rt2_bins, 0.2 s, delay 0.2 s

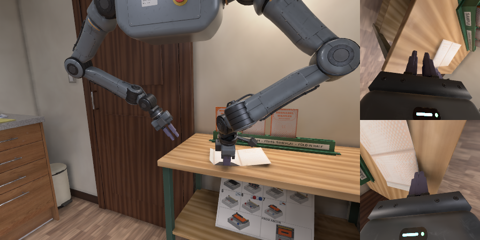R 98 -178 821, 45 5 -89, -89 -11 -45, 0. L 215 82 884, 16 -55 -82, 22 -79 58, 18. Base. Camera -692 -223 1164, 94 28 -21, 28 -96 -3

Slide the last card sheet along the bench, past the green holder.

0 129 132 128 128 128 128 201 128 128 128 128 128 128 207 128 128 128
